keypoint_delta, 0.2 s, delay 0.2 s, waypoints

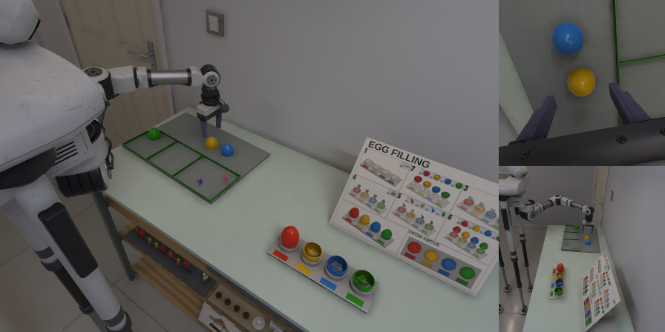R -120 666 994, 0 100 -1, -56 -1 -83, 75. Base. Camera 761, 3 65 76, 100 -5 0

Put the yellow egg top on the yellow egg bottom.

R496502506501500501501501501 B500500500
